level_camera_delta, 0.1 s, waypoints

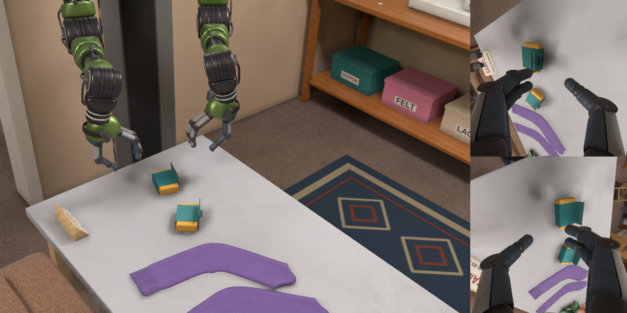R -260 861 1212, 40 90 16, 83 -43 35, 50, tips 0 -34 146, 12 33 147, -12 33 147. L -56 860 1300, -44 88 -18, 81 48 34, 50, tips 0 34 146, 12 -33 147, -12 -33 147. Base. Camera 981, 2 57 82, 100 -4 0

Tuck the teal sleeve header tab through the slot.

R493493497500500502501t500500500i500500500m500500500 L506495504503500494501i500500500m500500500 B500500500
